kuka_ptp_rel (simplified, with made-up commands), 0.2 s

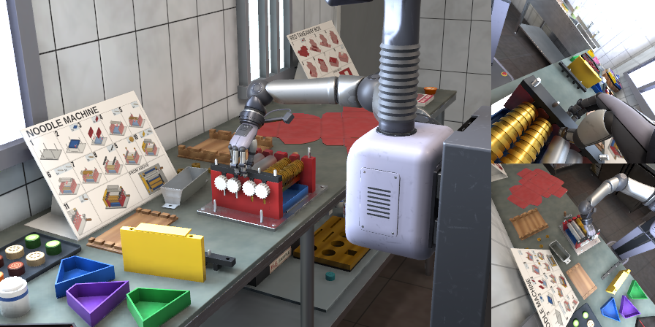R joints 102 58 73 76 -45 -77 -79, 515 -232 118, 0 2 -100, 1 100 2, 14, tips 13 26 104, 20 52 105, 6 53 105, -8 37 46. Torso joints 771. Base. Camera -327 1066 714, 51 -79 -35, -85 -53 -3

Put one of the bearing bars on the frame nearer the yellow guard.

PTP_REL {A1 -0.01, A2 -0.03, A3 -0.02, A4 -0.09, A5 0.04, A6 -0.03, A7 -0.06}
GRIP(0.3)
SET_thumb({thumb_x -2.7, thumb_y -19.9, thumb_z 6.3})
SET_index({index_x 1.7, index_y 9.1, index_z 3.2})
SET_middle({middle_x 0.8, middle_y 7.8, middle_z 3.8})
